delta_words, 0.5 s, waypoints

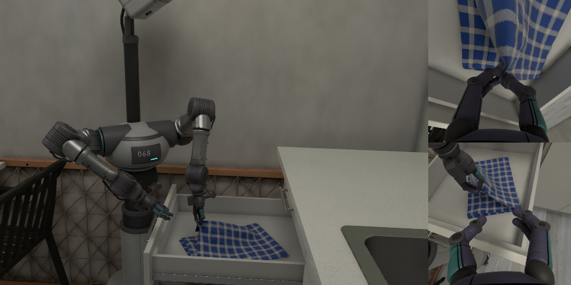R -133 568 1098, 74 64 22, 29 0 -96, 33, tips 0 -23 96, 8 22 97, -8 22 97. L -33 650 1197, 7 99 -7, 44 -9 -89, 0, tips 0 6 96, 8 -2 97, -8 -2 97. Camera 1382, 1 29 96, 100 -2 0

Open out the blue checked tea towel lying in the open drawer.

R right 0 open 1t500499500i500500500m500500500 L right 48 up 179 near 22 tipnear 15 ccw 8 tipright 11t500481489i500515492m500513493
